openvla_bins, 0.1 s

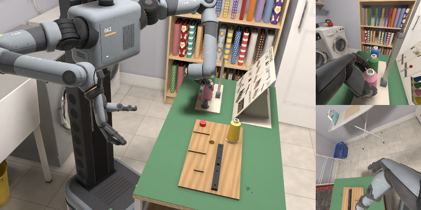R -100 65 1041, 87 38 32, -30 92 -26, 96, tips 17 -13 122, 29 106 123, 6 107 125, -18 107 121. L 268 -109 1692, 56 59 58, 28 53 -80, 53, tips 17 -11 124, 27 -81 125, 6 -82 125, -13 -42 59. Base. Camera 916, 4 -84 -54

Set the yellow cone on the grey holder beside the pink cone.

128 128 128 128 128 128 255 128 128 128 128 128 128 128 128 128 128 128 128 128 124 125 128 128 128 149 128 129 128 128 126 128 128 127 128 128 128 129 128 128 128
